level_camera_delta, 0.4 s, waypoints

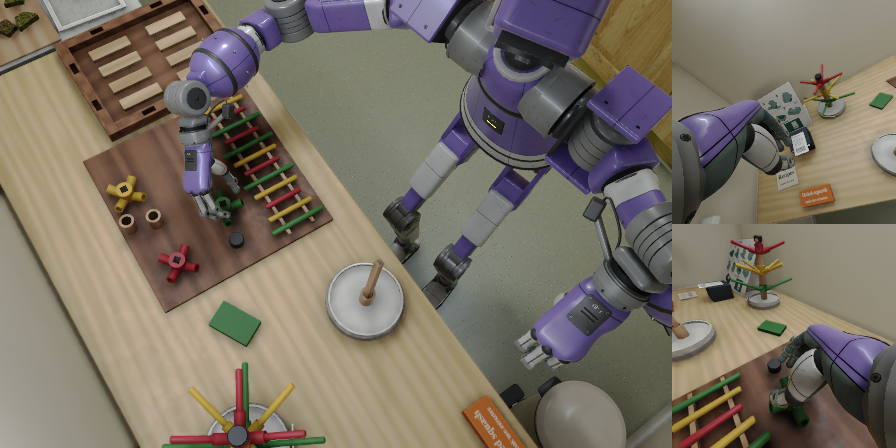R -146 1185 561, 50 84 -19, -35 -1 -94, 45, tips 15 16 124, 24 77 125, 6 77 126, -10 40 66. L 319 817 196, 0 100 0, 72 0 70, 14, tips 15 -32 124, 23 -61 125, 6 -61 125, -10 -40 66. Base. Camera 1266, 6 92 40, 100 -6 0

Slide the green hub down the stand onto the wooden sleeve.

R482511512500502499501t500500500i500500500m500500500r500500500 L500500500500500500501t500500500i500500500m500500500r500500500 B500500500
